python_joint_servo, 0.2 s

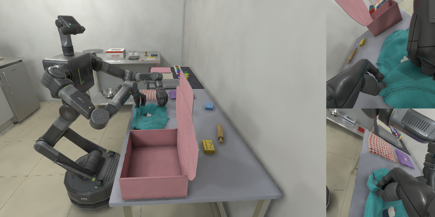R joints 52 17 -59 103 54 -74 -1, 419 61 57, -1 1 -100, 35 93 1, 2, tips 14 36 125, 22 53 126, 1 52 126, -13 47 121, -28 49 110. L joints 60 22 -49 71 72 -71 -33, 578 74 56, 0 -1 -100, -40 92 -1, 1, tips 17 -33 125, 21 -50 126, 7 -49 125, -13 -48 122, -28 -49 109. Torso joints 277. Base. Camera 662 -1091 635, -5 89 -46, 100 5 0
right.servo_j([0.907, 0.300, -1.031, 1.800, 0.949, -1.283, -0.020])
right.gripper.move(0.002)
right.move_thumb(0.014, 0.036, 0.125)
right.move_index(0.022, 0.053, 0.126)
right.move_middle(0.001, 0.052, 0.126)
right.move_ring(-0.013, 0.047, 0.121)
right.move_little(-0.028, 0.049, 0.110)
left.servo_j([1.049, 0.381, -0.859, 1.244, 1.261, -1.233, -0.583])
left.gripper.move(0.001)
left.move_thumb(0.017, -0.033, 0.125)
left.move_index(0.021, -0.050, 0.126)
left.move_middle(0.007, -0.049, 0.125)
left.move_ring(-0.013, -0.048, 0.122)
left.move_little(-0.028, -0.049, 0.109)
torso.move(0.277)
base.move(0.000, 0.000, 0.000)

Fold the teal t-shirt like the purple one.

right.servo_j([0.941, 0.321, -0.966, 1.847, 1.027, -1.310, -0.005])
right.gripper.move(0.000)
right.move_thumb(0.021, 0.082, 0.099)
right.move_index(0.018, 0.026, 0.113)
right.move_middle(0.005, 0.039, 0.118)
right.move_ring(-0.012, 0.042, 0.119)
left.servo_j([1.088, 0.387, -0.820, 1.274, 1.299, -1.272, -0.555])
left.gripper.move(0.000)
left.move_thumb(0.021, -0.077, 0.102)
left.move_index(0.018, -0.025, 0.113)
left.move_middle(0.005, -0.037, 0.118)
left.move_ring(-0.013, -0.047, 0.122)
